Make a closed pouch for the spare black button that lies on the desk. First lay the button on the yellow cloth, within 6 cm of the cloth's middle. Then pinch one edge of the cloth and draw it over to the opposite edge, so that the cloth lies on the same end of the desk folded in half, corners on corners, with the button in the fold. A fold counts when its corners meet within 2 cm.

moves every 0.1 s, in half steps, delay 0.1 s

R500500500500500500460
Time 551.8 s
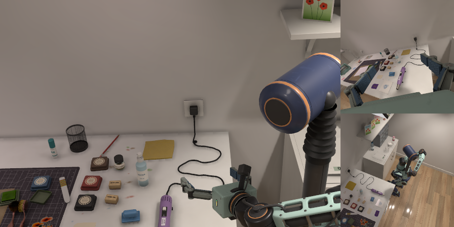C533 R511711483461526589592513536138e622669413

R492492497502496502460
R481478493505492505460
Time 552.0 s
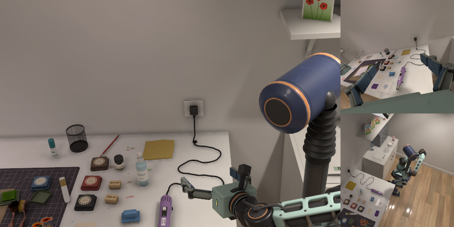C533 R510711482461526588592513537134e622669413

R468460484509486508460
R455444478512478512460
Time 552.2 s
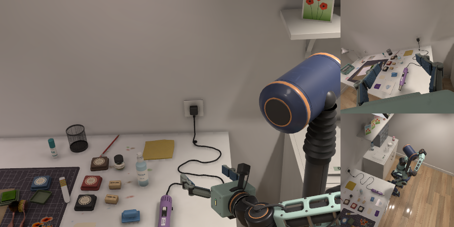C533 R508708481457523587590514540109e622669413

R449430469516474515460
R448422461517472517460
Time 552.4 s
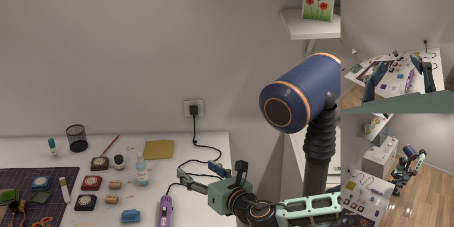C533 R503701479449516584586516549080e624670412

R449420453517470517467
R454418448517470517500
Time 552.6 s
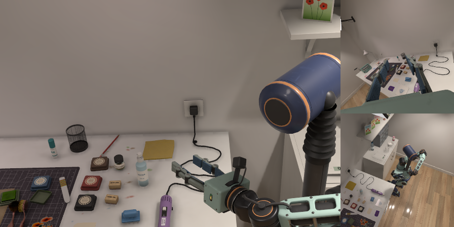C533 R497692474439508579579518559051e625672410

R457418444517470517500
R460418438519468519500
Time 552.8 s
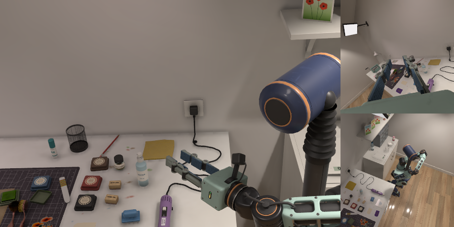C533 R492683468431499572571519568040e627675408

R466418435519468519500
R471418430517470517500
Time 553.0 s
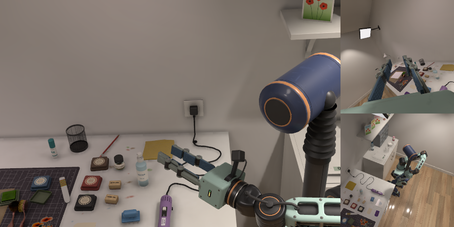C533 R488674461423489563561519577040e628679405

R480418428517470517500
R487416425517470517500
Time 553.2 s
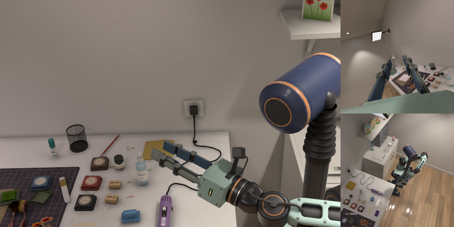C533 R485665454418481554551517584040e628684401

R495416422518470515500
R501416423516470513500e440636435
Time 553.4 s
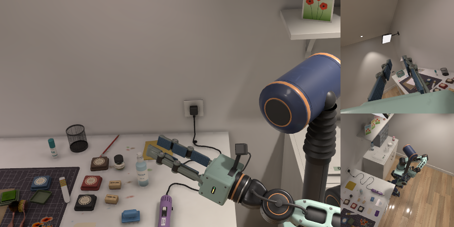C533 R484656446414473543540515590040e627693396

R510418420514472511500e446600458
R518412420515472509500e472540485
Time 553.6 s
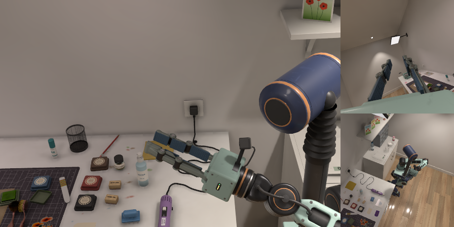C533 R484647438411467532530511595040e622706389

R524412429513474506500e496494501
R529410438511478504500e512468510
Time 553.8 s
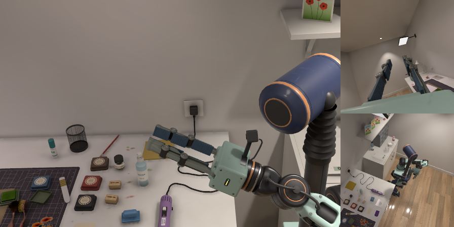C533 R486638429409464521520507598040e620710388

R536408445508480501500
R543408452507482497500
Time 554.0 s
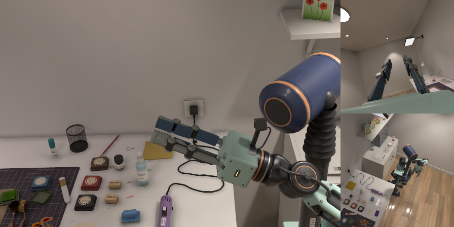C533 R490628423408463513513503599040e621706389

R547410463506486491500e557412556
R545420475502490488500e524444537
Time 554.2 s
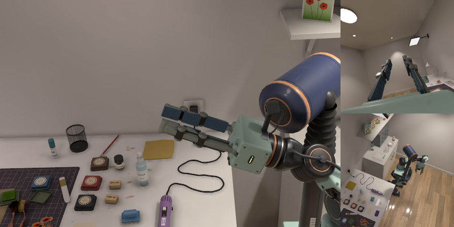C533 R495618418407464506506501600040e628696394

R543424485500492486500e495466517
R550420494501494480500
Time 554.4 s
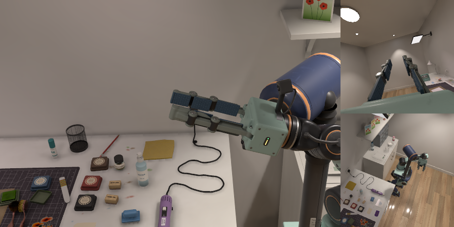C533 R499610416405469503503500600040e631690398

R559416510500496476500
R563426535499498471500
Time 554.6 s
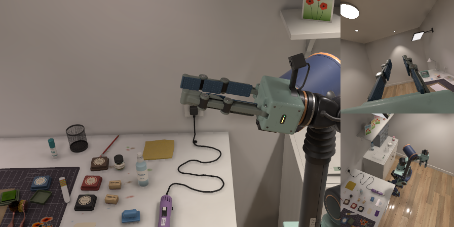C533 R505600416403478501501500600040e629686400

R561444557499496467500
R553472582499498469500
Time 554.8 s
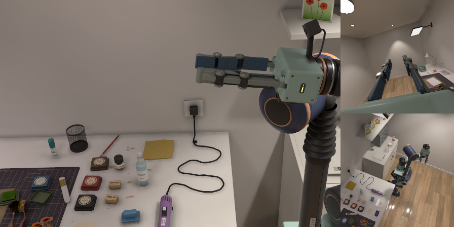C533 R512593420401489501501500600040e627678405

R542498598499498471500
R527520602500498476500
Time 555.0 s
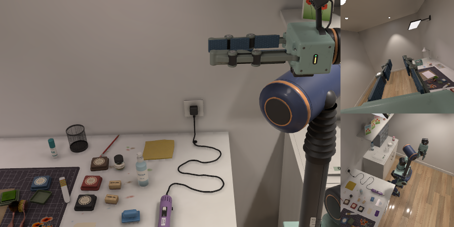C533 R518591430400500501501500600040e626670413

R519532605500500478500
R515538604500502478500
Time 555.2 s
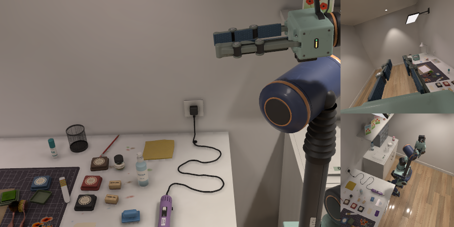C533 R521593442400509500500500600040e627665419

R517538604499502480500e506470548
R519538603499502480500
